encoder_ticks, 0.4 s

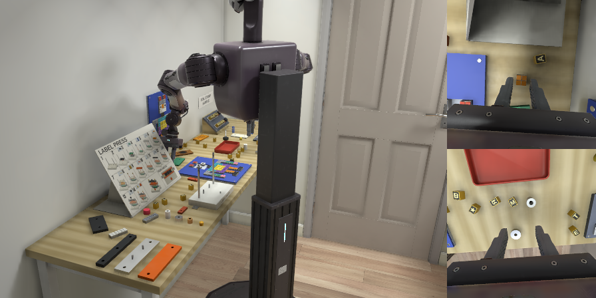R joints 74 62 -97 86 -68 -6 82, 473 -380 111, 0 0 -100, 51 -86 0, 47. L joints 75 -6 -128 38 -73 14 79, 520 115 41, -15 27 -95, 87 49 0, 28. Torso joints 900. Base. Camera -1095 1026 766, 74 -58 -34, -61 -79 1
2894,2751,940,3021,1275,1982,2986,47,2904,1985,593,2485,1220,2209,2943,28,900,0,0,2048

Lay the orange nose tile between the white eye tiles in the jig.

2894,2751,940,3021,1275,1982,2986,47,2869,1966,574,2432,1238,2217,2926,28,900,0,0,2048
